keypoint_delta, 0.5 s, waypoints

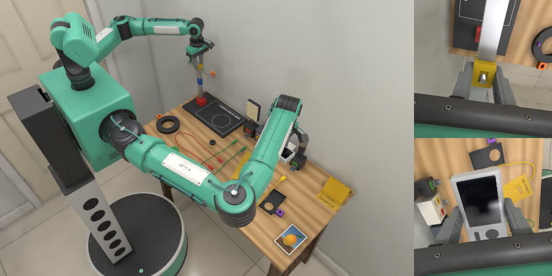R 230 852 727, 0 100 0, -75 0 -66, 57. L -81 886 1346, 0 100 -1, -75 -1 -66, 27. Base. Camera 1158, -3 73 68, 100 4 0

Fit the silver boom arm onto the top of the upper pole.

R500500499493499494508499507 L500503499483501487518501517 B500500500
